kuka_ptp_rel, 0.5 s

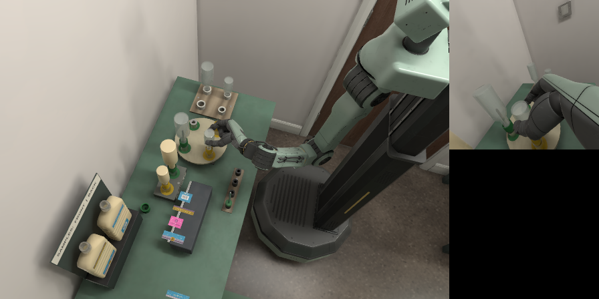R joints -41 1 129 -61 -98 116, 542 121 196, 81 10 -57, 13 -99 1, 21, tips 20 28 149, 20 82 150, 8 54 75, -14 52 67. Torso joints 574. Base. Camera 375 775 1361, 7 -46 -88, -97 -25 5

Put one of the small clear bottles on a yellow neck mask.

PTP_REL {A1 0.16, A2 -0.54, A3 -0.88, A4 0.26, A5 0.78, A6 1.17}
GRIP(6.4)
SET_thumb({thumb_x -0.1, thumb_y -3.9, thumb_z 1.0})
SET_index({index_x -0.3, index_y 4.4, index_z 0.8})
